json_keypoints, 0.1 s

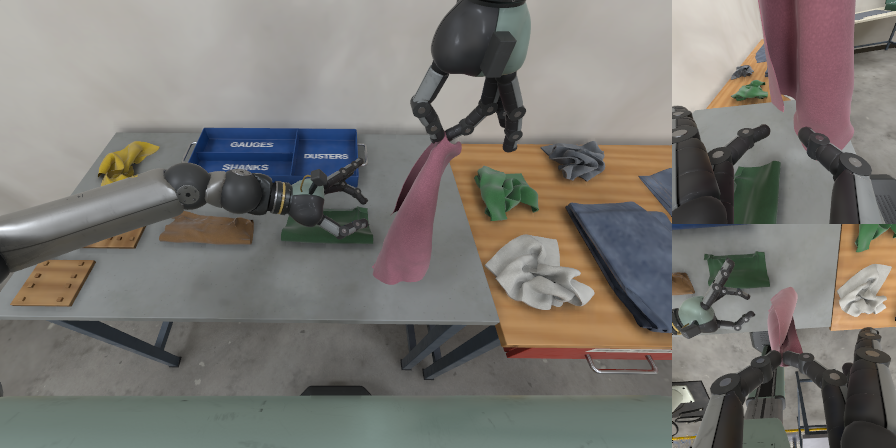R 448 -147 427, -1 -1 -100, 0 -100 1, 0, tips 0 -11 143, 23 88 141, 0 5 144, -23 78 145. L 484 -49 211, 10 -93 -36, -97 -1 -24, 32, tips 0 26 144, 23 -101 131, 0 -24 147, -23 -102 130. Base. Head 0 54. Camera 128 0 665, 58 0 -81, 0 -100 0
{"right": {"points": [449.3, -145.6, 546.7, 448.4, -137.1, 426.6, 448.4, -157.1, 426.9], "thumb": [0.0, -11.3, 143.5], "index": [23.0, 87.6, 141.0], "middle": [0.0, 5.0, 143.7], "ring": [-23.0, 78.0, 145.2]}, "left": {"points": [471.7, 62.7, 253.8, 458.5, -49.0, 204.7, 508.6, -48.4, 217.2], "thumb": [0.0, 25.7, 144.5], "index": [23.0, -100.7, 130.9], "middle": [0.0, -23.7, 146.6], "ring": [-23.0, -101.8, 130.0]}, "base": [0.0, 0.0, 0.000], "head": [-0.001, 0.949]}

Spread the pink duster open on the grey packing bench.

{"right": {"points": [449.3, -145.5, 546.8, 448.3, -137.1, 426.6, 448.3, -157.1, 426.9], "thumb": [0.0, 0.2, 138.3], "index": [23.0, 89.2, 140.3], "middle": [0.0, -10.6, 135.7], "ring": [-23.0, 78.2, 145.2]}, "left": {"points": [469.1, 56.2, 253.8, 458.6, -57.3, 208.2, 509.4, -53.3, 215.6], "thumb": [0.0, 24.7, 144.5], "index": [23.0, -103.2, 128.4], "middle": [0.0, -24.5, 146.6], "ring": [-23.0, -102.8, 129.4]}, "base": [-0.1, 0.1, 0.000], "head": [-0.003, 0.949]}
